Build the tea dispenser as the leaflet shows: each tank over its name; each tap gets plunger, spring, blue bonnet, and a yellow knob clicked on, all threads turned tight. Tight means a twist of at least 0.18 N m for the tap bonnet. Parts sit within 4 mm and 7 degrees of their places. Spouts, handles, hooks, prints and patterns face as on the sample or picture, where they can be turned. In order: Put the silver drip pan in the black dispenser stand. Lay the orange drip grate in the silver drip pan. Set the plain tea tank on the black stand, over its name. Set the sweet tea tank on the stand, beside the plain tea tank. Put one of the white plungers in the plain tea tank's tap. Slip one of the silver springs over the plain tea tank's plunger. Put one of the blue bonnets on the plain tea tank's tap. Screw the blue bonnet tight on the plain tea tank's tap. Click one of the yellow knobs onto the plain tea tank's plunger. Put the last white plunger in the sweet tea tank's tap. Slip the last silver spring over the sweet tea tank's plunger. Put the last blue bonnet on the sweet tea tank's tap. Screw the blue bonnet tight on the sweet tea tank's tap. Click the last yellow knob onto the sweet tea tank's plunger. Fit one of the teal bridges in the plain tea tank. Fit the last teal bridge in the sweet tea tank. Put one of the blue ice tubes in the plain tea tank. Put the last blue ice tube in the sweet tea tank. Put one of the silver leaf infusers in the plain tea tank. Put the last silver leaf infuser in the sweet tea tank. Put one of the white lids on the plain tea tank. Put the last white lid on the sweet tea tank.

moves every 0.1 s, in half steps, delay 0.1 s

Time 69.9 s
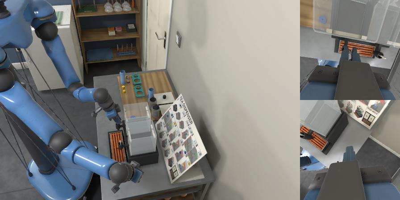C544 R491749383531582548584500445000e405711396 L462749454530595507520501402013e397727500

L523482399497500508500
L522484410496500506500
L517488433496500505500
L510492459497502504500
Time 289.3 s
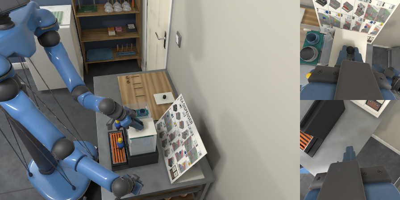C544 R491779384531582548584500445000e405724397 L493729435566574513520500402022e408719483

L498510501
hold
hold
L500500500
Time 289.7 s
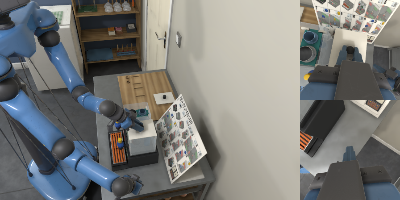C544 R491779384531582548584500445000e405724397 L493731435566574513520500402022e408720483

L500500500500500500514
hold
hold
hold
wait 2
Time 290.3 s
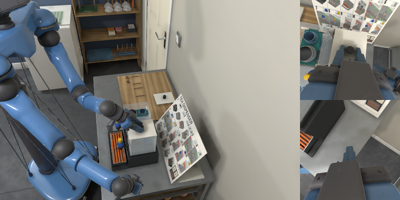C544 R491779384531582548584500445000e405724397 L493731435566574513520500402036e408720483

L503496501
L513476507
L523456515500500500504
L531458538
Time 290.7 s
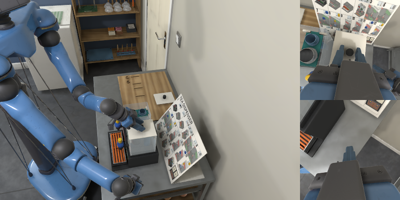C544 R491779384531582548584500445000e405724397 L496726436566574513520500402036e410717483

L532470562
L530484586
L527496598
L528506603
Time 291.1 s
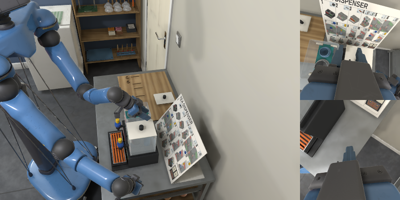C544 R491779384531582548584500445000e405724397 L503722453566574513519500402040e414721491

L528510603
L527516601
L526522599
L523528598
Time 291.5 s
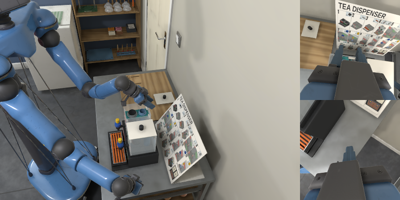C544 R491779384531582548584500445000e405724397 L509726476566574513519500402040e416729504

L522534596500498500500
L522540596
L521544595
L520546593
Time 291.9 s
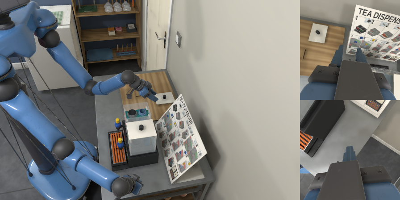C544 R491779384531582548584500445000e405724397 L514734498566574513520500402040e414735516

L521548590
L522550588
L524554587
L525560584
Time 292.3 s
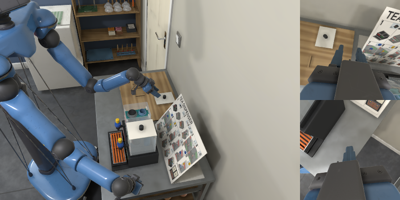C544 R491779384531582548584500445000e405724397 L519746517566574513520500402040e412740527

L526562581
L526566579
L527566576
L527570571500498500500
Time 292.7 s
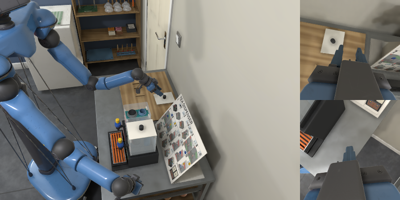C544 R491779384531582548584500445000e405724397 L525761535566574513520500402040e411741535

L526572570
L527572567
L528568564
L522554552
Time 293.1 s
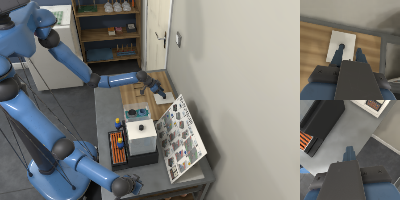C544 R491779384531582548584500445000e405724397 L531777550565575514521500402040e413740541

L514538536
L507518519
hold
hold
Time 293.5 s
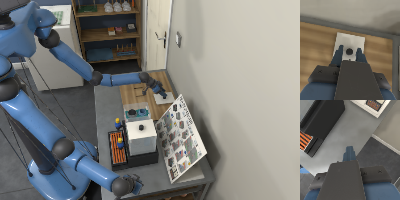C544 R491779384531582548584500445000e405724397 L533782556565574514521500402040e415738543

hold
hold
hold
L500514500
L499528498
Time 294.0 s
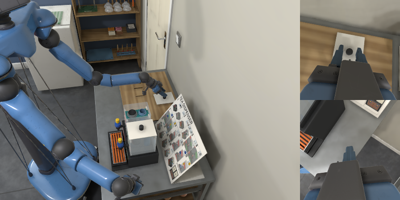C544 R491779384531582548584500445000e405724397 L533784555565574514521500402040e415738543

L499532498
L500528500
L500516500
hold
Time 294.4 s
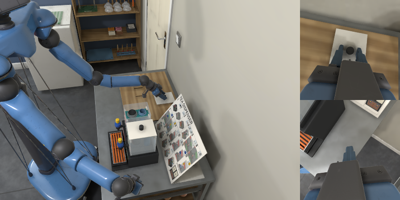C544 R491779384531582548584500445000e405724397 L533790555565574514521500402040e415738543

hold
L498500501500500500476
hold
L500500500
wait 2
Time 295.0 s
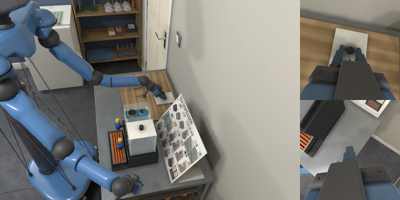C544 R491779384531582548584500445000e405724397 L533790555565574514521500402023e415738543

hold
L496494497
L488478486
L479458472
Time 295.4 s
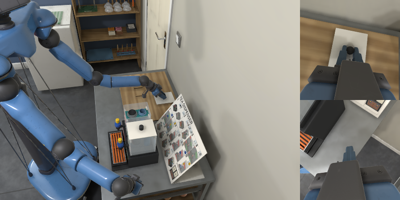C544 R491779384531582548584500445000e405724397 L532788554565574514521500402022e414739542

L468436460
L461424450
L459420442
L461422441
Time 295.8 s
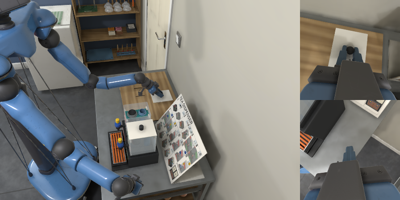C544 R491779384531582548584500445000e405724397 L524772543566574514521500402022e407744538

L461422441
L463422440
L461422441
L460422439
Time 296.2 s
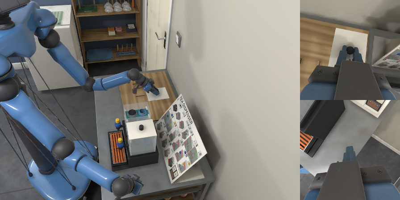C544 R491779384531582548584500445000e405724397 L516755530565574514521500402022e405745533

L459420442
L460420444
L458418445501500502500
L458420445
